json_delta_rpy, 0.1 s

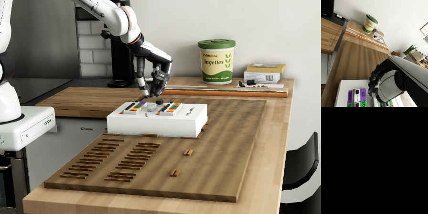R 554 184 128, 0 0 -100, 56 83 0, 17, tips 20 46 177, 34 85 178, 8 83 178, -15 61 79, -31 59 72. Base. Camera 1034 -1577 544, -24 94 -25, 97 24 -4

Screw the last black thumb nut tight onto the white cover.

{"arm": {"position": {"x": 3.4, "y": -26.4, "z": 6.1}, "rotation": {"roll": 0.1, "pitch": 0.0, "yaw": 6.5}, "grip": 0.01}}
